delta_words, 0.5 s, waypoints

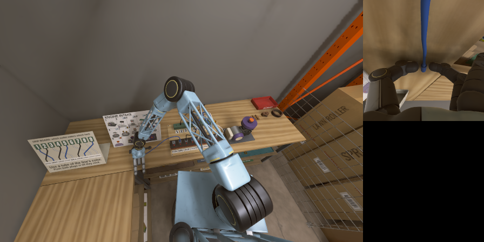R -373 1000 352, -31 93 -19, 40 -6 -92, 22, tips 0 -23 156, 30 124 158, 0 22 160, -30 125 157. Base. Head 3 53. Camera 1005, 0 80 60, 100 0 0

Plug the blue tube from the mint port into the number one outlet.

R left 2 up 2 near 1 tipaway 0 open 3t500497504i500501499m500501501 B500500500
